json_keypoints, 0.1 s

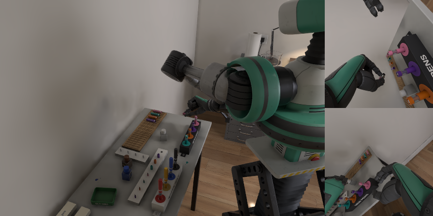R 499 54 105, -45 84 -30, 86 32 -40, 26, tips 15 26 124, 24 67 125, 6 67 125, -10 40 66, -21 39 59. L 450 229 131, 17 84 -52, -98 20 0, 0, tips 16 -37 124, 16 -58 126, 7 -44 67, -10 -41 60, -22 -40 54. Base. Camera -552 608 840, 82 -20 -54, -24 -97 0
{"right": {"points": [552.9, -47.6, 140.6, 479.5, 46.4, 113.8, 519.2, 60.9, 95.5], "thumb": [15.0, 25.8, 123.9], "index": [24.2, 67.1, 125.2], "middle": [6.2, 66.7, 124.7], "ring": [-10.2, 40.2, 66.0], "little": [-21.1, 39.0, 59.3]}, "left": {"points": [429.2, 128.8, 193.1, 439.9, 231.2, 130.7, 459.5, 227.2, 130.6], "thumb": [15.7, -36.6, 124.2], "index": [15.7, -58.3, 126.2], "middle": [6.7, -44.2, 67.4], "ring": [-9.6, -41.2, 59.9], "little": [-21.7, -40.4, 54.2]}, "base": [0.0, 0.0, 0.000]}

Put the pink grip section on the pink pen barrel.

{"right": {"points": [553.1, -47.7, 140.9, 479.7, 46.3, 114.0, 519.6, 60.8, 95.7], "thumb": [15.1, 25.1, 123.8], "little": [-21.5, 39.2, 58.9]}, "left": {"points": [412.8, 111.2, 173.9, 445.1, 218.3, 129.4, 463.7, 210.8, 129.4], "thumb": [16.2, -43.5, 122.3], "index": [16.6, -52.1, 124.3], "middle": [6.7, -44.2, 67.5], "ring": [-9.7, -41.0, 59.8], "little": [-21.5, -40.4, 53.7]}, "base": [0.1, 0.0, 0.000]}
